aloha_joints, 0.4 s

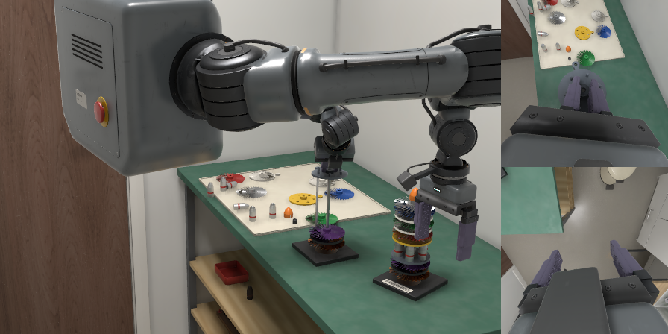R joints 103 47 -117 107 -71 3 149, 463 -266 309, 0 0 -100, 0 -100 0, 94. L joints 50 22 -47 65 -62 -89 -32, 652 309 251, 36 61 -70, 86 -50 1, 19. Torso joints 732. Base. Camera -500 -1142 893, 50 80 -33, 85 -53 0
[0.866, 0.379, -0.820, 1.128, -1.080, -1.556, -0.562, 0.21, 1.789, 0.815, -2.034, 1.865, -1.239, 0.057, 2.597, 1.00, 0.732, 0.000, 0.000, 0.000]

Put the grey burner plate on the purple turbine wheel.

[0.884, 0.389, -0.924, 1.125, -1.022, -1.552, -0.540, 0.00, 1.789, 0.815, -2.034, 1.865, -1.239, 0.057, 2.597, 1.00, 0.732, 0.000, 0.000, 0.000]
